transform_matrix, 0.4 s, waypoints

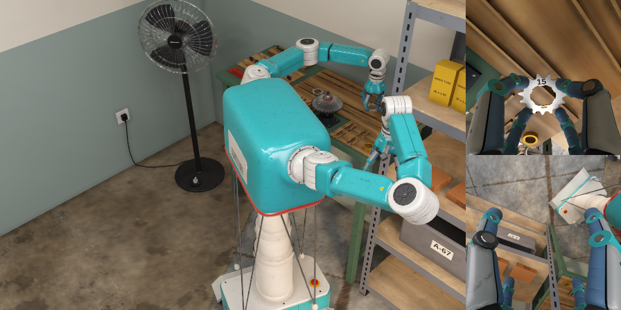R 254 -299 260, 0 0 -100, 0 100 0, 126, tips 0 -73 123, 72 0 123, 0 72 123, -72 0 123. L 541 223 80, 0 0 -100, 92 39 0, 49, tips 0 30 123, 33 0 123, 0 -33 123, -32 0 123. Base. Camera -471 -1231 1263, 20 74 -64, 95 -31 -7
right matrix: -1.000 0.001 -0.003 0.254 0.001 1.000 0.002 -0.299 0.003 0.002 -1.000 0.260; gripper: 0.126; thumb: 0.000 -0.073 0.123; index: 0.072 0.000 0.123; middle: 0.000 0.072 0.123; ring: -0.072 0.000 0.123
left matrix: -0.388 0.922 0.003 0.541 0.922 0.388 0.004 0.223 0.002 0.005 -1.000 0.080; gripper: 0.049; thumb: 0.000 0.030 0.123; index: 0.033 0.000 0.123; middle: 0.000 -0.033 0.123; ring: -0.032 0.000 0.123
base: 0.000 0.000 0.000

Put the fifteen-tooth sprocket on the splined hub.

right matrix: -1.000 0.001 -0.001 0.254 0.001 1.000 0.000 -0.298 0.001 0.000 -1.000 0.260
left matrix: -0.220 0.975 0.004 0.496 0.975 0.220 0.002 0.246 0.001 0.004 -1.000 0.154; gripper: 0.035; thumb: 0.000 0.017 0.118; index: 0.011 0.000 0.115; middle: 0.000 -0.012 0.115; ring: -0.011 0.000 0.115
